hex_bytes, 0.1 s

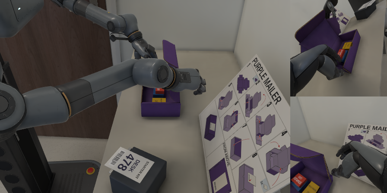R 121 447 672, 4 79 61, 99 -11 7, 45, tips 17 16 124, 26 77 125, 6 77 124, -15 78 121. L -10 537 923, 9 99 -9, -68 12 72, 23, tips 17 -27 123, 25 -68 125, 6 -65 122, -14 -68 121. Base. Camera 1394, -1 59 81, 100 2 0

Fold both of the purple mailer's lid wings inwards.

8337D682C80080080087D800800800800800800800800800800800800804804807800800800BE48008008008008008008007FD80C800800800800800800
